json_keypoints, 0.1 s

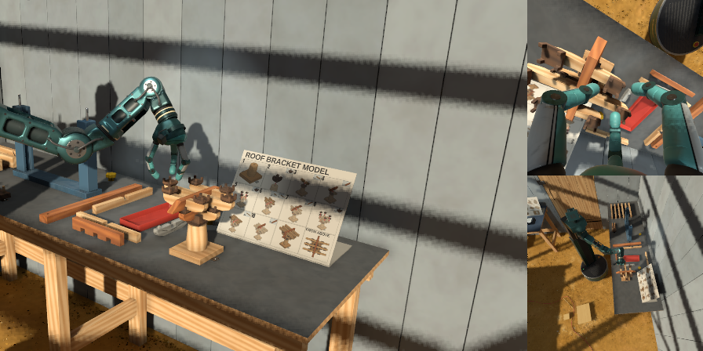R 631 119 261, 0 0 -100, -75 66 0, 55, tips 0 -35 152, 31 18 153, -31 18 153. Base. Camera 697 -1312 696, 14 95 -29, 99 -13 7
{"arm": {"points": [631.7, 118.9, 381.1, 659.6, 93.9, 261.1, 603.2, 143.2, 261.1], "thumb": [0.0, -35.3, 152.2], "index": [31.4, 18.1, 152.8], "middle": [-31.0, 17.9, 152.8]}, "base": [0.0, 0.0, 0.000]}

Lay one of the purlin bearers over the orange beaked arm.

{"arm": {"points": [627.1, 127.3, 382.0, 655.1, 103.4, 262.0, 598.3, 150.5, 262.0], "thumb": [0.0, -34.4, 152.7], "index": [30.0, 17.0, 152.7], "middle": [-29.7, 16.8, 152.8]}}
